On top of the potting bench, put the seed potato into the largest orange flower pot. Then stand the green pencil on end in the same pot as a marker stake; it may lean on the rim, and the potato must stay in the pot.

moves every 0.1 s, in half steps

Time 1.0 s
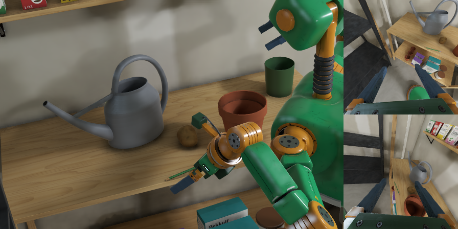C532 R550664606413549501494488599080e614680623 L490696500449573545560493579080e548681439

hold
R482522509
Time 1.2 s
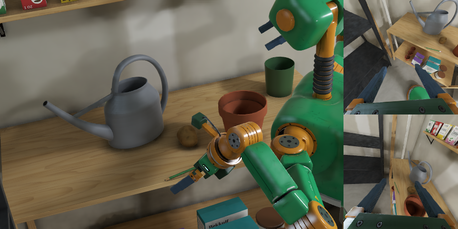C532 R549664606413549501494488599080e614680623 L490696500449573545560493579080e548681439

R454554524
R433576535
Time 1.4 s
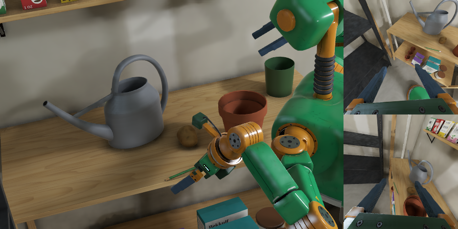C532 R544671609413549501494488599080e611686624 L491696499449573545560493579080e548681439

R428584540
R430584539
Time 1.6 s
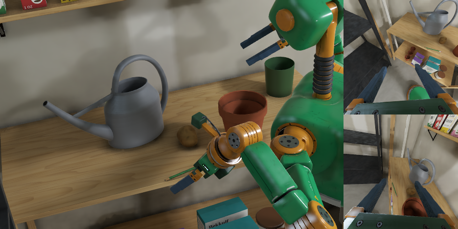C532 R536680614413549500493488599080e607695624 L490696500449573545560493579080e548681439

R432584538
R431584536
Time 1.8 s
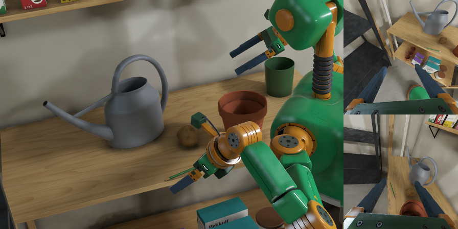C532 R528689618413549500493489599080e604703623 L490696500449573545560493579080e548681439

R433582535
R441576533499510498500
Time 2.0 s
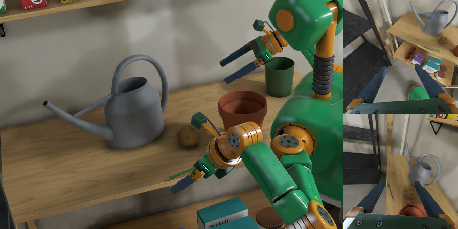C532 R521697621413550500494489599080e603708620 L490696500449573545560493579080e548681439

R450566530494522497500
R460556527488530495500
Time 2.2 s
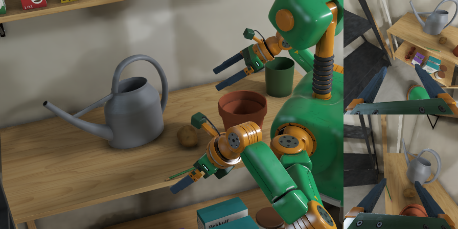C532 R515704625414551506502492600080e601711619 L490696500449573545560493579080e548681439

R466550525485536492500
R469548523485538492500
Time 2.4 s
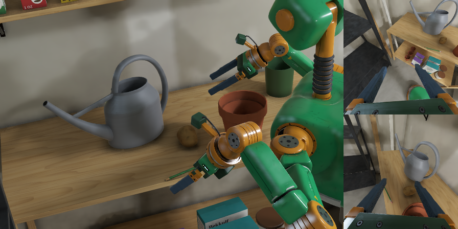C532 R512709627417554514515498599080e599712619 L490696500449573545560493579080e548681439

R469550523485538492500
R470550520485536492500
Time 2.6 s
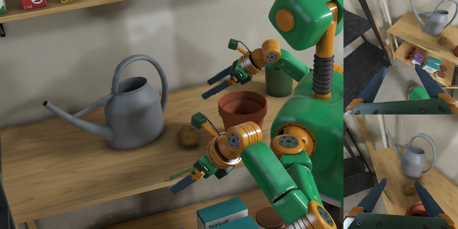C532 R508714630421557521528503596080e595713618 L490696500449573545560493579080e548681439

R472550519485536492500
R473552518485536492500
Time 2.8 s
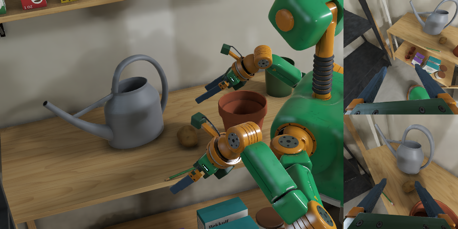C532 R505720632426561527540508591080e591715617 L490696500449573545560493579080e548681439

R476556515485538492500
R481558515485538492500
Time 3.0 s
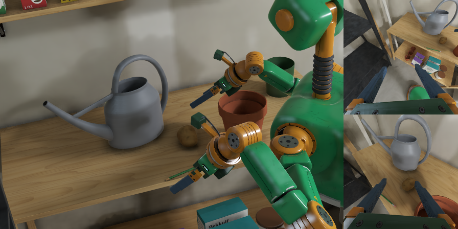C532 R502726634432565533553512584080e585717615 L490696500449573545560493579080e548681439

R485558515483536493500
R488558515483536493500e464508483
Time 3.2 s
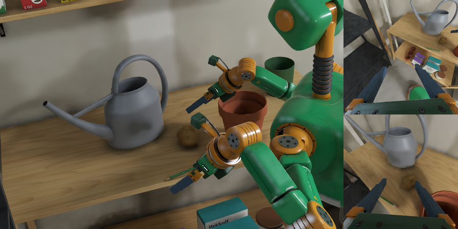C532 R500732635438569537563516576080e581719613 L490696500449573545560493579080e548681439

R489558517485536492500e467498492
R490560519485536492500e469488500
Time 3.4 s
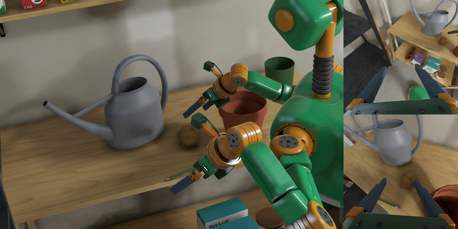C532 R499738637445573541573518566080e578719612 L490696500449573545560493579080e548681439

R491560518483538493500e469486500
R494560519483538493500e466484500
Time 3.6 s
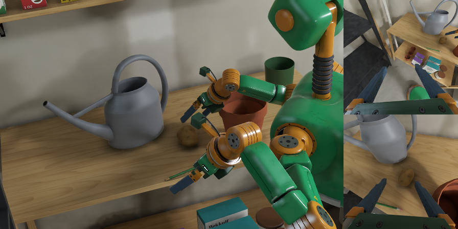C532 R497745639453577543582520554080e574717612 L490696500449573545560493579080e548681439

R494560519485536492500e463482499
R496552518486532494500e465482498
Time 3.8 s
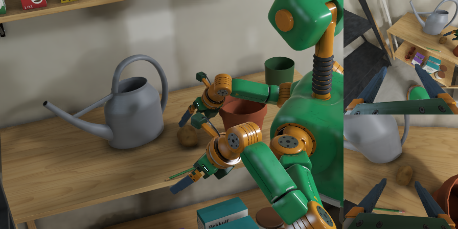C532 R496751641461581544588520542080e570716612 L490696500449573545560493579080e548681439

R498542514488528495500e469482496
R501528511492520497500e478486498
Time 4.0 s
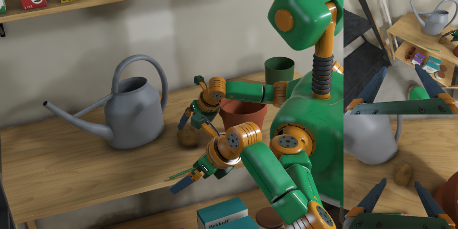C532 R496755643466583544592520533080e567714611 L490696500449573545560493579080e548681439

R503514505495510498500e488490502
R503504501e495494503
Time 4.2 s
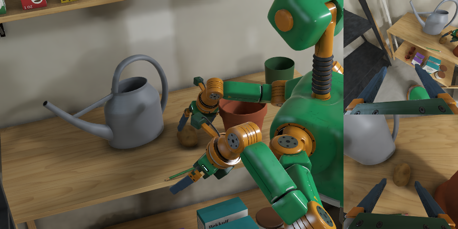C532 R496757643468584543593520530080e566713612 L490696500449573545560493579080e548681439

R503502501e498496501
hold
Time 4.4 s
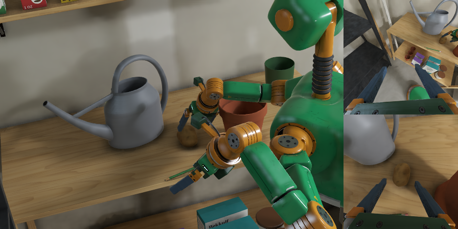C532 R496757643468584543593520530080e566712612 L490696500449573545560493579080e548681439

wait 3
R503498501
R504498500
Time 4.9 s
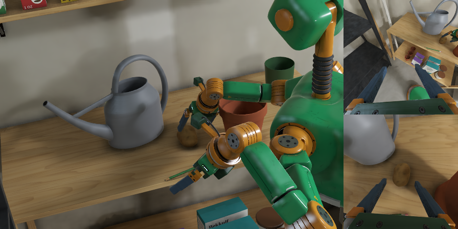C532 R496757643468584543593520530080e566712612 L490696500449573545560493579080e548681439

hold
hold
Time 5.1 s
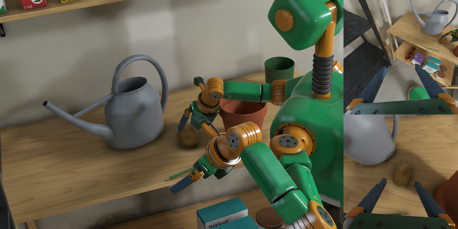C532 R496757643468584543593520530080e566712612 L490696500449573545560493579080e548681439

R502502504498500501500
R497516515489498501500
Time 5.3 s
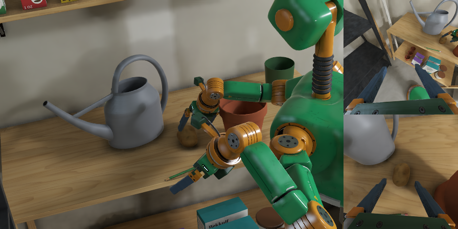C532 R496757643468584543593520530080e566712612 L490696500449573545560493579080e548681439

R492532529480498501500e486478507
R487544532485498501500
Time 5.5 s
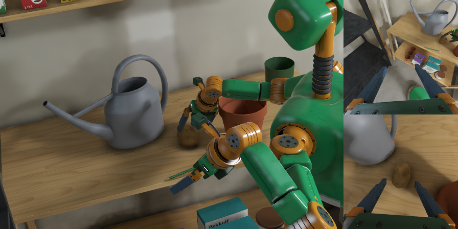C532 R495760646467587536593523530080e564710612 L490696499449573545560493579080e548681439

R483548529
R485544519
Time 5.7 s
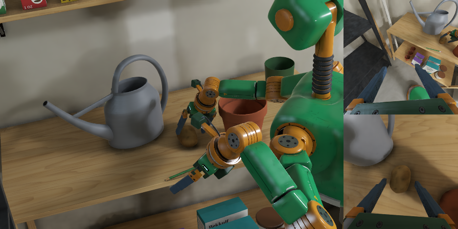C532 R493766649467588534593524529080e561708611 L490696500449573545560493579080e548681439

R489532513503500501475
R495518507
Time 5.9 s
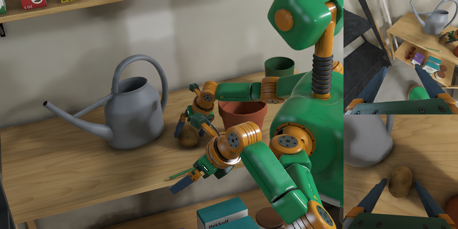C532 R491769650467588534593524529072e557707609 L490696500449573545560493579080e548681439

hold
hold
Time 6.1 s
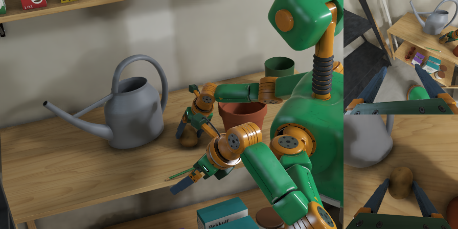C532 R491770651467588535593524529064e556707608 L490696499449573545560493579080e548681439

hold
hold
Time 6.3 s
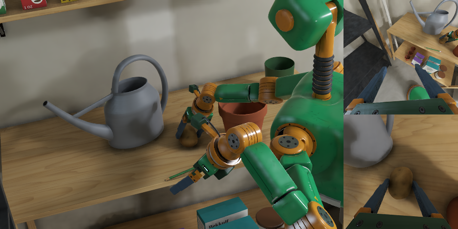C532 R491770651466588534593524529064e556707608 L490696499449573545560493579080e548681439

hold
R501468502
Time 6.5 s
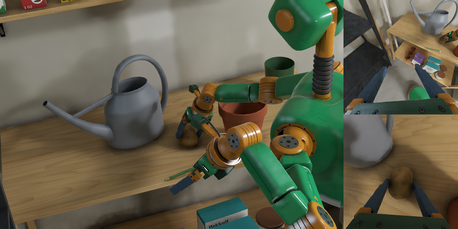C532 R491770651467588534593524529064e556707608 L490696499449573545560493579080e548681439

R504432503e525486530
R512402501e530476541
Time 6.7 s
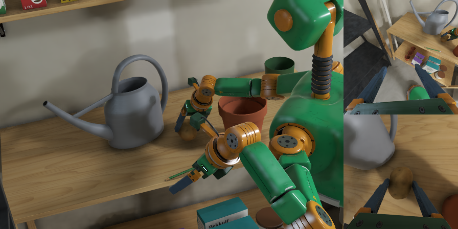C532 R491761651467588535593523529064e558706611 L490696500449573545560493579080e548681439

R521392498
R535388498499498498500
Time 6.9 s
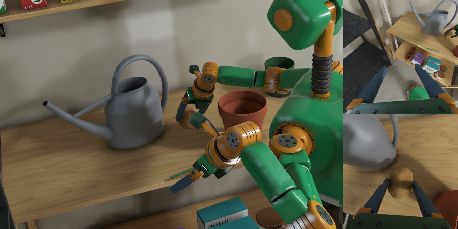C532 R494749651466588535592524530064e562703615 L490696500449573545560493579080e548681439

R548394497500494496500
R565408495499488489500
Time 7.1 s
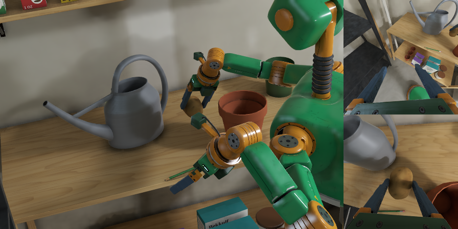C532 R499738650467588534592522533064e566700619 L490696500449573545560493579080e548681439

R585426494497480481500
R601444495498478479500
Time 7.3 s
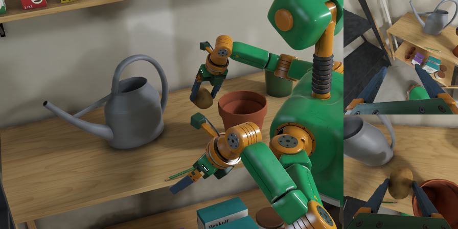C532 R508731650470590531590516540064e571697623 L490696500449573545560493579080e548681439

R613460496500476478500
R619476495499476476500
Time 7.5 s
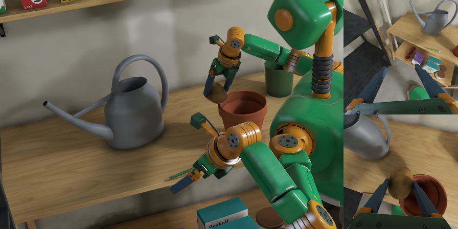C532 R520727649474592529587510548064e579695626 L490696500449573545560493579080e548681439

R616488494497476477500
R598504494497482481500e573476510
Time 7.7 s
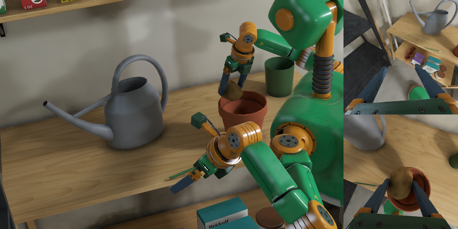C532 R531727648478594527584504555064e588693627 L490696500449573545560493579080e548681439

R571514494499486485500
R543512496
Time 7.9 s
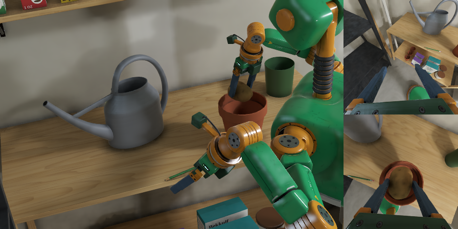C532 R538728648481595526581500558064e595691628 L490696500449573545560493579080e548681439

R519506497500496496500
hold
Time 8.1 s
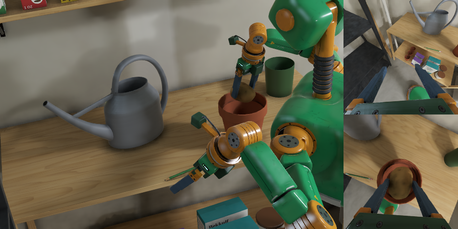C532 R539729648482595525581499559064e597690628 L490696500449573545560493579080e548681439

R504500498499500498500
hold
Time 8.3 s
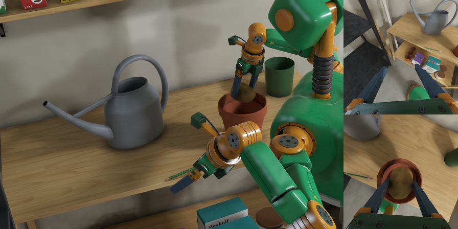C532 R539729648483595525581499559064e596690628 L490696500449573545560493579080e548681439

hold
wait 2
R501498497
